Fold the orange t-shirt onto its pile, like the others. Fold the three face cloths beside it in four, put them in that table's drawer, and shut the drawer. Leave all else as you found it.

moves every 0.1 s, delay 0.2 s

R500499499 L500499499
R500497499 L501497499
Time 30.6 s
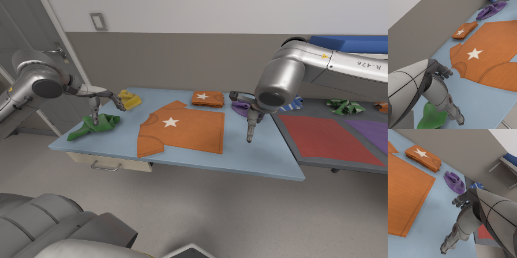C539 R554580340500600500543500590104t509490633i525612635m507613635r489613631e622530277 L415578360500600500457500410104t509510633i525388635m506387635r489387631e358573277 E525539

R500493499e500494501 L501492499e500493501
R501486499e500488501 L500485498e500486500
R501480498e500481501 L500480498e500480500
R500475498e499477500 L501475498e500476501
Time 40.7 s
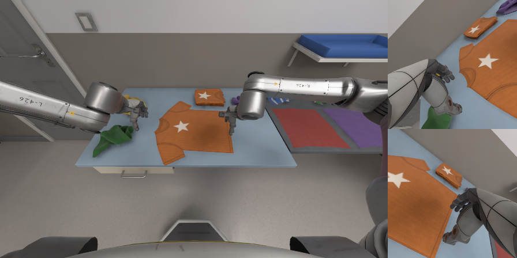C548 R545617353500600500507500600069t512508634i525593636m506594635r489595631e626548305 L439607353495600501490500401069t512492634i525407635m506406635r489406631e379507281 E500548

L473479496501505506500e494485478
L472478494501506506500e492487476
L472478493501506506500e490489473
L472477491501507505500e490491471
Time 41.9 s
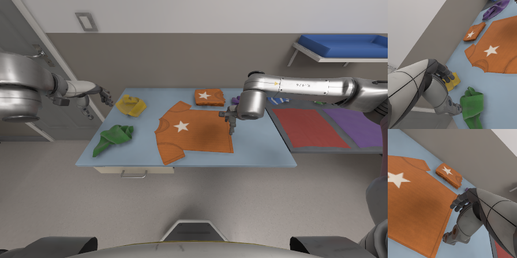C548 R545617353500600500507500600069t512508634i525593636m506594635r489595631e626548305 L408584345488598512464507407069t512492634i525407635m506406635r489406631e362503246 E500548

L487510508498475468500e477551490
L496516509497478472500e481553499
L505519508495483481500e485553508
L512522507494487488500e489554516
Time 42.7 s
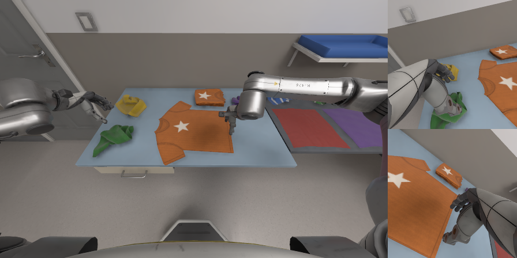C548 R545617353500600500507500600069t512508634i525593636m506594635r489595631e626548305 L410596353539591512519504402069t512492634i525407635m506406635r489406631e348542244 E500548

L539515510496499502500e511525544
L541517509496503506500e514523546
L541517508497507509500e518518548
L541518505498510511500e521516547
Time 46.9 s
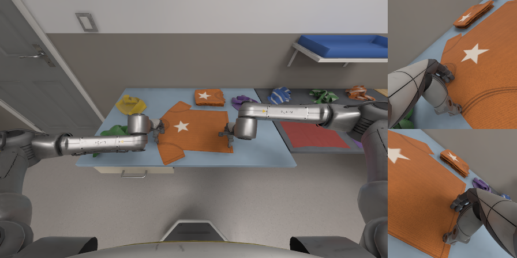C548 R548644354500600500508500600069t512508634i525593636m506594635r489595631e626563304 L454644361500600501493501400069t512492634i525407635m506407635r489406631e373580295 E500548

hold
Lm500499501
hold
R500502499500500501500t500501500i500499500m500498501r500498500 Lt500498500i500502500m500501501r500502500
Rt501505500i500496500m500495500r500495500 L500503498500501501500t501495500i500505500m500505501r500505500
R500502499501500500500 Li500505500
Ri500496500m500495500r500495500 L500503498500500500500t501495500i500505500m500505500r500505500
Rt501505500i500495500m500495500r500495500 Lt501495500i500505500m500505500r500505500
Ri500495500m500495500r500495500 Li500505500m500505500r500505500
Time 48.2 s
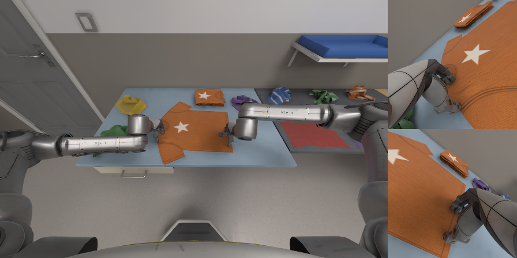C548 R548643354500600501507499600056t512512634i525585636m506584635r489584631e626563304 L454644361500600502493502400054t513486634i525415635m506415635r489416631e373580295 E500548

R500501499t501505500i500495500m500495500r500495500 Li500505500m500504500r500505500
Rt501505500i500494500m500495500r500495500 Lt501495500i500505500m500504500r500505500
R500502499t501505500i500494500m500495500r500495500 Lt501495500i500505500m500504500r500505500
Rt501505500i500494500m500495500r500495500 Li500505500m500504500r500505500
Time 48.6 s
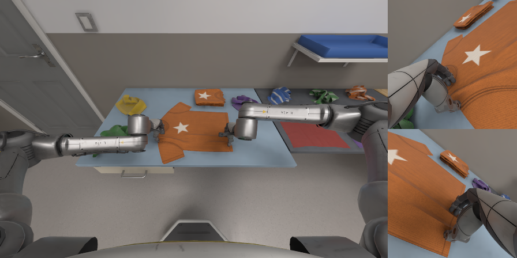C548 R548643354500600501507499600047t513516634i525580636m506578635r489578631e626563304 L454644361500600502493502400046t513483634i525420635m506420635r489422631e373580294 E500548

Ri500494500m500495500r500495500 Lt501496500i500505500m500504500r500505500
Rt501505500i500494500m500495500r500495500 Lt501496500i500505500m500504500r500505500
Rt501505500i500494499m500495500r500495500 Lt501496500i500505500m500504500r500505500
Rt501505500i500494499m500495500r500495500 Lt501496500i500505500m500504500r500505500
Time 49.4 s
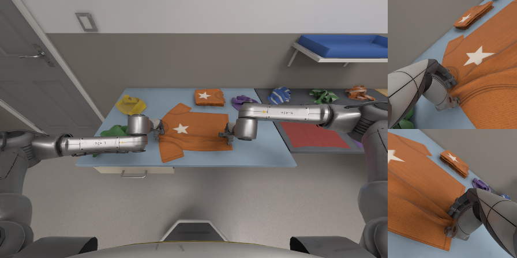C548 R548643354500600501507499600026t514524634i525567635m506566635r489565631e626563304 L454644361500600502493502400028t514475634i525431635m507430635r489435631e373580294 E500548

Rt501505500i500495500m500495500r500495500 L499504498t501495500i500505500m500504500r500505500
Rt501505500i500495500m500495500r500495500 Lt501493500i500505500m500505500r500505500
Rt501505500i500495500m500495500r500495500 L499504499t501492500i500505500m500505500r500505500
Rt501506500i500495500m500495500r500494500 L500503499i500505500m500504500r500505500
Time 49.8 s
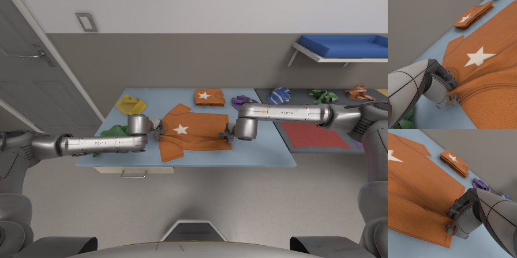C548 R548643354500600502507498600018t515528634i525562636m506562635r489560632e626563304 L454643361500600502493502400021t515472635i525435636m507434635r489440631e373580295 E500548

Ri500495500m500495500r500494500 Lt501493500i500505500m500505500r500505500
Rt501505500i500494499m500495500 Lt501493500i500506500m500505500
Rt501506500i500494499m500495500 Lt501493499i500506499m500505500
Rt501506500 Lt501492499i500506499m500505500
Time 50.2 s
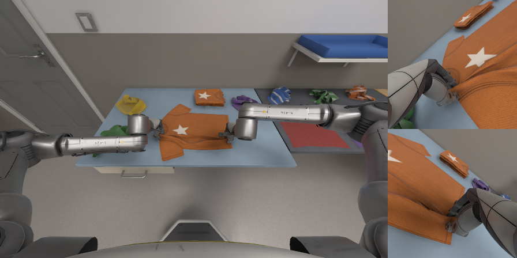C548 R548643354500600502508498600006t516534634i525556636m506555635r489552632e626563304 L454643361500600502493502400006t516464635i525442636m507441635r489447632e373580295 E500548

Rt500504500i500499500m500499500 Lt501496499i500504499m500505500
Rt502520494i497490496m500494497 Li499501500m500506500
Rt504535485i495482491m499489494 L499503499t502487496i498506498m499503498
Rt506544477i493476487m499486492 Lt504470489i496514494m499507496
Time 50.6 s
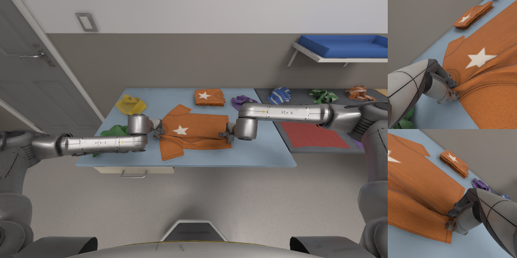C548 R548643354500600501507499600003t516535635i525554636m506553636r489551632e626563304 L454643361500600502493502400002t516464636i526446636m507444636r489448632e373580295 E500548

R501502499t506543478 Lt506456479i494522489m499510493
Rt506542478 Lt507453476i494524488m499512493
Rt506541478 Lt507454476
Rt506541478m500486492 Lt507454476m499513493
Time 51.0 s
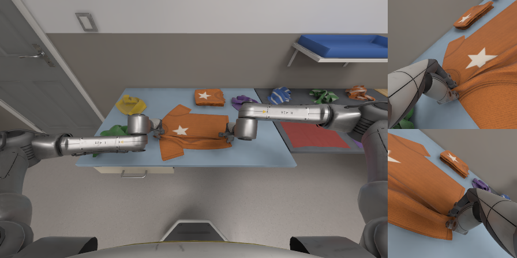C548 R548643354500600502507498600000t516538634i525553635m505553636r489551632e626563304 L454643361500600502493502400001t516462635i525446636m507445635r489448632e373580295 E500548

Rt506541478 Lt506454476i493525487
Rt506541478 Lt507454476
Rt506541478 Lt507454476
Rt506541478 Lt507454475m497513493
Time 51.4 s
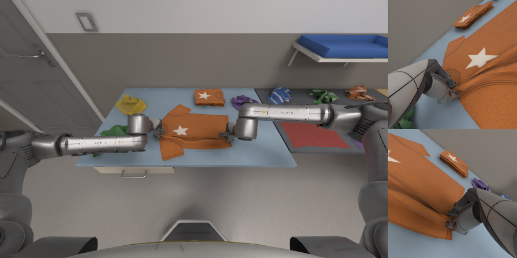C548 R549643354500600502508498600000t517538634i525553635m507553636r489551632e626563304 L454643361500600502493502400000t516462635i525445636m508445635r489448632e373580295 E500548

Rt506542478 Lt507454475
Rt506542478 Lt507454475
Rt506542478 Lt507454475
R500499499t506542478 L500500498t507454475
R500493499500499500500t506542478 L500494498499500500500t507454475
R500484499499498500500t506542479 L500485498498499500500t507454475
R500475498t506542479 L500475497t507454475
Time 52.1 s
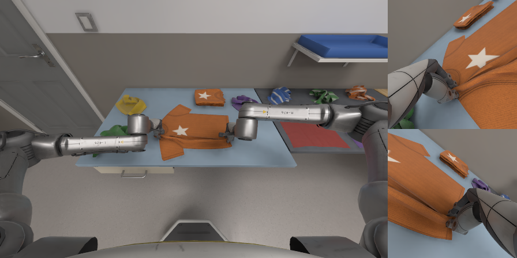C548 R549643353500600501507499600000t517538634i525553635m507553636r489551632e626562304 L454643360500600502493502400000t516461635i525446636m509445635r489448632e373579294 E500548

R500471497498499500500t506542479 L500470495498499500500t507454475
R500470497497499500500t506542478i492475487 L499470495497499501500t507454475
R500470498497498500500t506542478 L500471495497499500500t507454475
R500472497497499501500t506542478i492475487 L501472494497499500500t507454475e500478506
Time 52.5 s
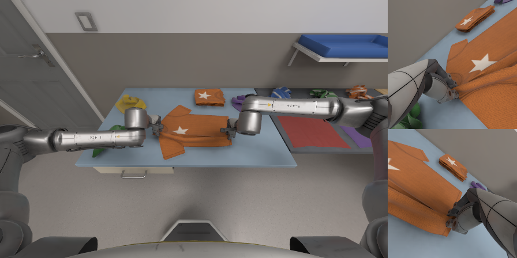C548 R549634353500600500506500600000t517539634i525553635m507554636r489551632e627557303 L454635359500600499494499400000t516461635i525446636m509445635r489448632e372575295 E500548

R500471496497499501500t506542478 L500470493497499501500t507454475
R500471495497499500500t506542478 L500470492497499500500t507454475
R500472495497499500500t506542478 L499471491497499500500t507454475
R500472495497499500500t506542478 L499472490496499500500t507454475
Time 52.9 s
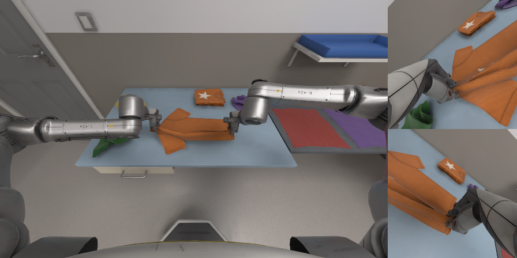C548 R549621351499600495504505600000t517539634i526553635m507554636r489551632e629547301 L454621356500600495496495400000t516461635i525446636m509445635r489448632e371564297 E500548

R501475495497499500500t506542478 L500474491496499500500t507454475
R501479496497499500500t506542478 L500480492t507454475
R500486497t506542478 L500487494t507454475
Rt506542478 L500494497499500501500t507454475
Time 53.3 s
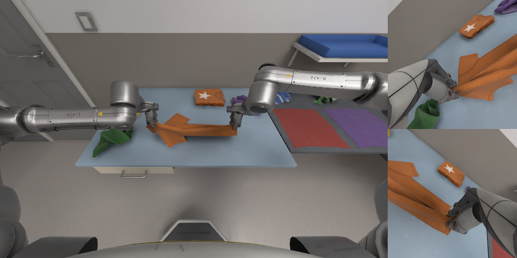C548 R549611350500600492502508600000t517539634i526553635m507554636r489551632e630543300 L454611353500600491497491400000t516462635i525446636m509445635r489448632e370558297 E500548

Rt506542478 L500498499t507454475
Rt506542478 Lt507454475
Rt506542478 Lt507454475
Rt506542478 Lt507454475
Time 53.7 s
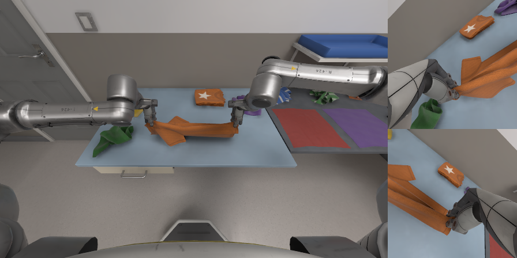C548 R549607349500600490502510599000t517539634i526553635m507554636r489551632e630541300 L454608352499599489498489401000t516462635i525446636m509445635r489448632e370555297 E500548

Rt506542478 Lt507454475
Rt506542478 Lt507454475
R501500499t506542478 Lt507454475
Rt506542478 Lt507454475
Rt506542478 Lt507454475
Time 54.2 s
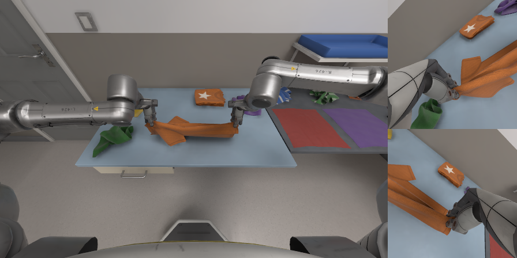C548 R549608349500599490502510599000t517539634i526553635m507554636r489551632e630541300 L454608352499599489498489401000t516462635i525446636m509445635r489448632e370555297 E500548

Rt506542478 Lt507454475
Rt506542478 Lt507454475
Rt506542478 Lt507454475
Rt506542478 Lt507454475
Rt506542478 Lt507454475
Rt506542478 Lt507454475
Rt506542478 Lt507454475
Rt506542478 Lt507454475
R500497499t506542478 L500497499t507454475
R500491498499499500500t506542478 L500491499499500500500t507454475
R500485498498499500500t506542478 L500484498498500500500t507454475
R500478498497500500500t506542478 L500477497497499500500t507454475
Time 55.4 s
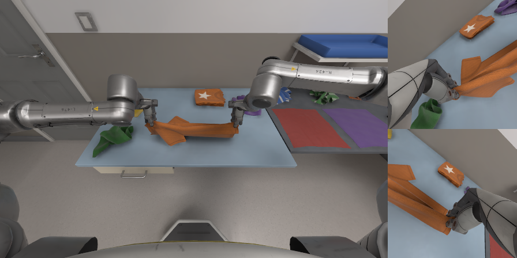C548 R549607349500599490502510599000t517539634i526553635m507554636r489551632e630541300 L454608352499599489498489401000t516462635i525446636m509445635r489448632e370555297 E500548

R500474498496500500500t506542478 L499474496497499500500t507454475
R500472497496499500500t506542478 L499472495497500500500t507454475e500478500
R500473495496499500500t506542478 L499472493496500500500t507454475
R500473494496500500500t506542478 L500473492496499500500t507454475
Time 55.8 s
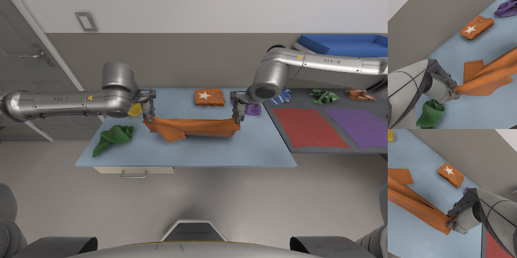C548 R549599348500599486502514599000t517539634i526553635m507554636r489551632e630537299 L454599351500599486499486401000t516462635i525446636m509445635r489448632e370550298 E500548

R500474494496500500500t506542478 L500474492496499500500t507454475
R500475494496499500500t506542478 L500474491496500500500t507454475
R500475493496499500500t506542478 L500475491496500500500t507454475
R500475492496500500500t506542478 L500475490496500500500t507454475
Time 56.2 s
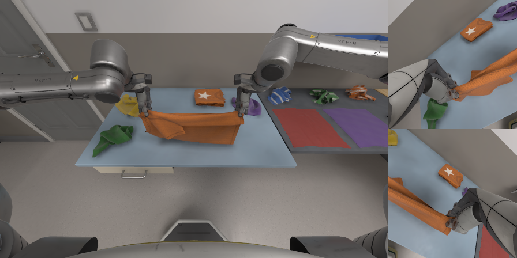C548 R549587346500598480501520598000t517539634i526553635m507554636r489551632e630531298 L454587347500598480499480402000t516462635i525446636m509445635r489448632e371539297 E500548

R500475491496500500500t506542478 L500474490496500500500t507454475
R500474489496500500500t506542478 L499473488496500500500t507454475
R500473487496500500500t506542478e498486497 L500473487496500500500t507454475
R500473485495500500500t506542478 L500474484495500500500t507454475
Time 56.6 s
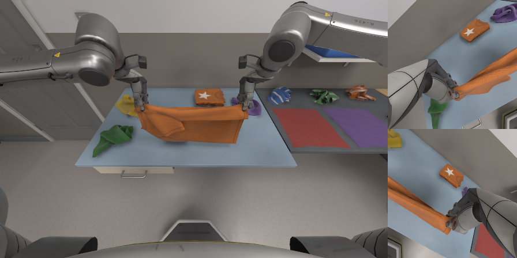C548 R549578343500597475500525597000t517539634i526553635m507554636r489551632e629527297 L454578344500597475499475403000t516462635i525446636m509445635r489448632e371534296 E500548

R500476483495500500500t506542478 L500476483495500500500t507454475
R500483481495500500500t506542478 L500482482495500500500t507454475
R500489479496499500500t506542478 L500488480496500500500t507454475
R500495477496499500500t506542478 L500494477496500500500t507454475
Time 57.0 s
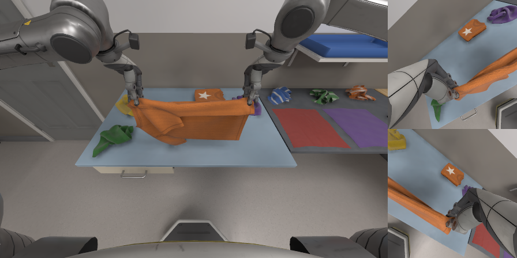C548 R549567337500595469500531595000t517539634i526553635m507554636r489551632e629522296 L454567338500595469500469405000t516462635i525446636m509445635r489448632e371527295 E500548

R500498477497500500500t506542478 L500498476496500500500t507454475
R500499479497500500500t506542478 L500499480t507454475
R500499485t506542478 L500500485498500500500t507454475
R500500492t506542478 L500500492t507454475
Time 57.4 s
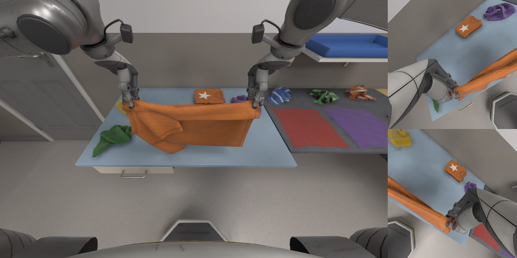C548 R549564328500593464500536593000t517539634i526553635m507553636r489551632e630520293 L454564328500593464500464407000t516462635i525446636m509445635r489448632e370524292 E500548

R500500497t506542478 Lt507454475
Rt506542478 Lt507454475
Rt506542478 L500499499t507454475
Rt506542478 Lt507454475
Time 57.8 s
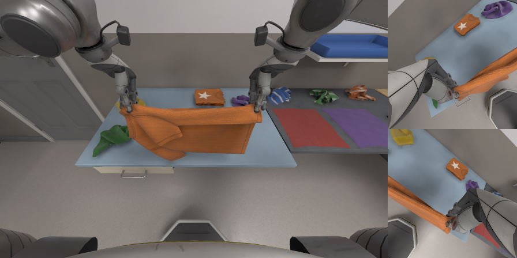C548 R549564324500593463500537593000t517539634i526553635m507553636r489551632e631520293 L454564325500593462500462407000t516462635i525446636m509445635r489448632e369524291 E500548

Rt506542478 Lt507454475
Rt506542478 Lt507454475
Rt506542478 Lt507454475
Rt506542478 Lt507454475
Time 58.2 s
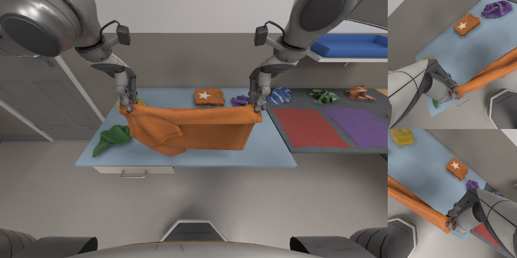C548 R549564324500593462500538593000t517539634i526553635m507553636r489551632e631520293 L454564325500593462500462407000t516462635i525446636m509445635r489448632e369524291 E500548

Rt506542478 Lt507454475
Rt506542478 Lt507454475
Rt506542478 Lt507454475
Rt506542478 Lt507454475
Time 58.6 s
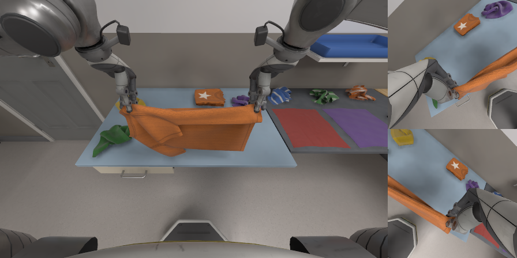C548 R549564324500593462500538593000t517539634i526553635m507553636r489551632e631520293 L454564325500593462500462407000t516462635i525446636m509445635r489448632e369524291 E500548

Rt506542478 Lt507454475
Rt506542478 Lt507454475
Rt506542478 Lt507454475
Rt506542478 Lt507454475
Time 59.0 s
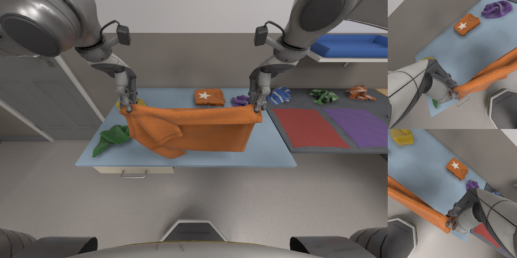C548 R549564324500593462500538593000t517539634i526553635m507553636r489551632e631520293 L454564325500593462500462407000t516462635i525446636m509445635r489448632e369524291 E500548

Rt506542478 Lt507454475
Rt506542478 Lt507454475
Rt506542478 Lt507454475
Rt506542478 Lt507454475
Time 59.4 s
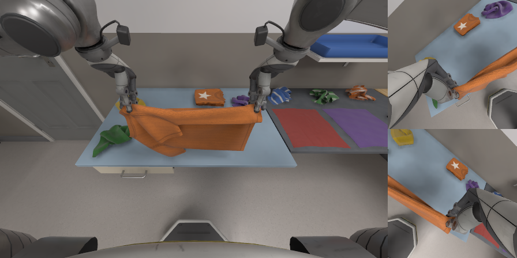C548 R549564324500593462500538593000t517539634i526553635m507553636r489551632e631520293 L454564325500593462500462407000t516462635i525446636m509445635r489448632e369524291 E500548

Rt506542478 Lt507454475
Rt506542478 Lt507454475
R500502501t506542478 L500502500t507454475
R500508504t506542478 L500508503t507454475
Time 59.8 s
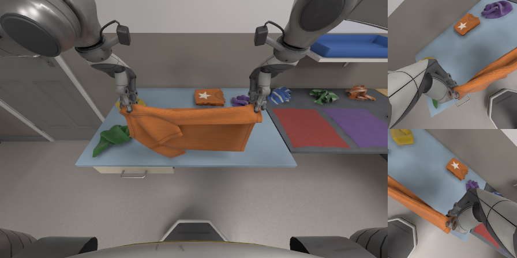C548 R549564324500593462500538593000t517539634i526553635m507553636r489551632e631520293 L454564325500593462500462407000t516462635i525446636m509445635r489448632e369524291 E500548

R501514507500501500500t506542478 L500515507t507454475
R501519510t506542478 L500520511t507454475
R501522513t506542478 L500521513t507454475
R500522514t506542478 L500521513501500501500t507454475
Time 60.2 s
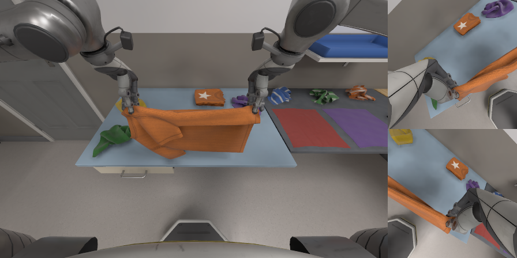C548 R549568326500593462500538593000t517539634i526553635m507553636r489551632e631522294 L454568327500593462500462407000t516462635i525446636m509445635r489448632e369526292 E500548

R500520515t506542478 L500521514t507454475
R500520515t506542478e495509508 L499521515t507454475
R500520515t506542478e496508507 L499520516t507454475
R500519516t506542478 L500519516t507454475
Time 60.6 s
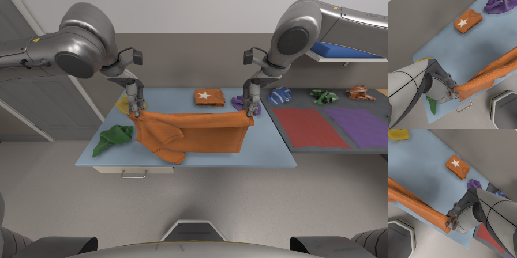C548 R549577332499593462501538593000t517539634i526553635m507553636r489551632e630527296 L454577333499593462500462407000t516462635i525446636m509445635r489448632e370532295 E500548

R501519517t506542478 L500519517t507454475
R501519518t506542478 L500519517t507454475
R500519517t506542478 L500519517t507454475e504512507
R500519517t506542478 L500518518t507454475e506511508
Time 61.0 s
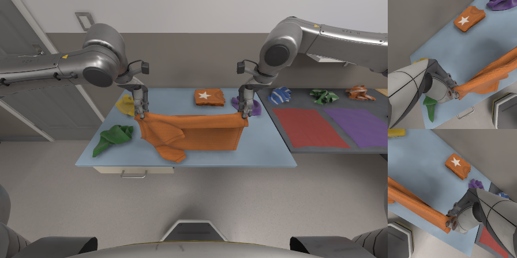C548 R549586340500593462500538593000t517539634i526553635m507553636r489551632e629531299 L454586340499593462500462407000t516462635i525446636m509445635r489448632e372538298 E500548

R500518517t506542478 L500518518t507454475e506512508
R500518518t506542478 L500518518t507454475
R500517518t506542478 L500518517t507454475
R500517518t506542478 L500517518t507454475
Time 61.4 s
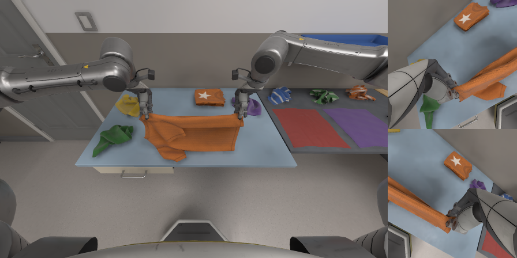C548 R549594348500592462501538592000t517539634i526553635m507553636r489551632e627535302 L453594348499593462500462407000t516462635i525446636m509445635r489448632e374543301 E500548

R500517518t506542478 L500517518t507454475
R500518518t506542478 L500517519t507454475
R501517519t506542478 L500517519t507454475
R500516520t506542478 L500517519t507454475
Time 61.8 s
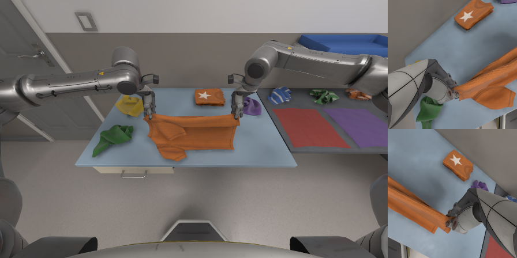C548 R549602356499592462500538592000t517539634i526553635m507553636r489551632e624540306 L454602356499593462500462407000t516462635i525446636m509445635r489448632e377548304 E500548

R500516519t506542478 L500517519t507454475
R500517519t506542478 L500516519t507454475
R500517520501500499500t506542478 L500516519t507454475
R500516520t506542478 L500516520t507454475
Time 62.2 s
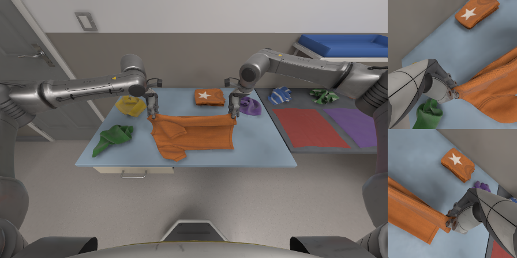C548 R549610365499592462500538592000t517539634i526553635m507553636r489551632e619546310 L454610366499593462500462407000t516462635i525446636m509445635r489448632e381554308 E500548

R500516519t506542478 L500516520t507454475
R500516519t506542478 L499516519t507454475
R500516519t506542478 L500516519t507454475
R500515520t506542478 L500516519t507454475
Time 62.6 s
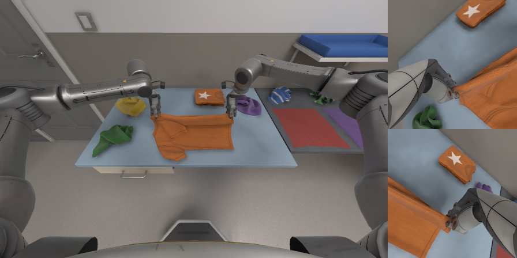C548 R549618374500592462501538592000t517539634i526553635m507553636r489551632e615551314 L454618375499593462500462407000t516462635i525446636m509445635r489448632e386558311 E500548

R500516520502500500500t506542478 L500516519t507454475
R500516519t506542478 L500516519502500500500t507454475e514508508
R501516519t506542478 L500516520t507454475
R500516519502500500500t506542478 L500515520502500500500t507454475
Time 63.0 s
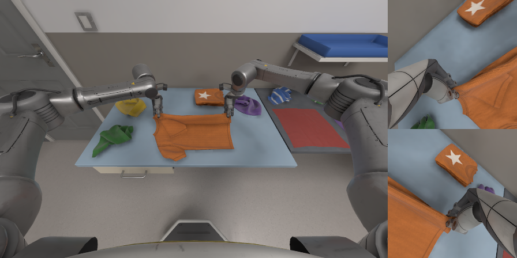C548 R549625383500593463501537593000t517539634i526553635m507553636r489551632e609555317 L454625383500593462500462407000t516462635i525446636m509445635r489448632e391562314 E500548

R500515520t506542478 L500515520502500500500t507454475
R500514520502500500500t506542478 L500515520t507454475
R500514520t506542478 L500514520502500500500t507454475
R500514521502500500500t506542478 L499514521t507454475
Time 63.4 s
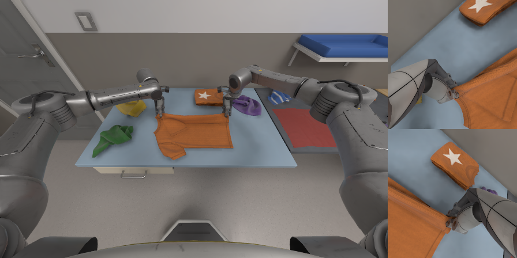C548 R549631391500593464501536593000t517539634i526553635m507553636r489551632e604559319 L454631391499593464500464407000t516462635i525446636m509445635r489448632e396565317 E500548

R500513522t506542478 L500513521t507454475
R500512522t506542478 L500512521t507454475
R500510519t506542478 L500509519t507454475
R500507514t506542478 L500507515t507454475
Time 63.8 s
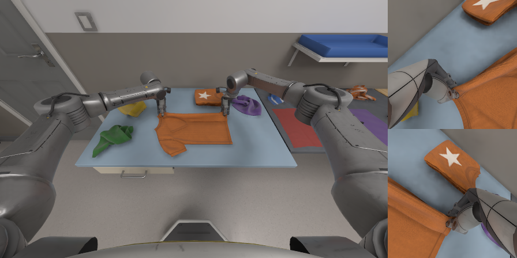C548 R549638402500594465501535594000t517539634i526553635m507554636r489551632e593565323 L454639402500594465500465406000t516462635i525446636m509445635r489448632e406570321 E500548

R500504508t506542478 L500503508t507454475
Rt506542478 L500500502t507454475
Rt506542478 L500499499501500500500t507454475
Rt506542478 L500499498501500500500t507454475
